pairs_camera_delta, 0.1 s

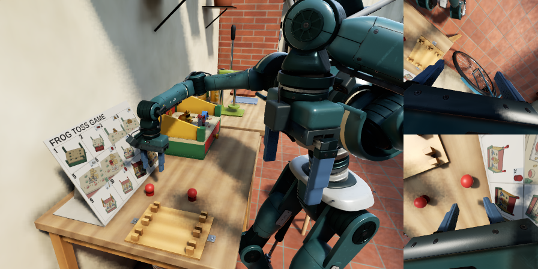R -172 113 899, -1 91 40, -94 -15 32, 54. L 134 58 390, -1 92 40, 24 39 -89, 110. Base. Camera 563, 1 -91 -40

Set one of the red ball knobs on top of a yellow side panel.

R: position x=-6 y=+28 z=-17 rotation rx=-0.3 ry=-3.3 rz=-1.3 | base forward=+0 left=+0 turn_left=+0.0
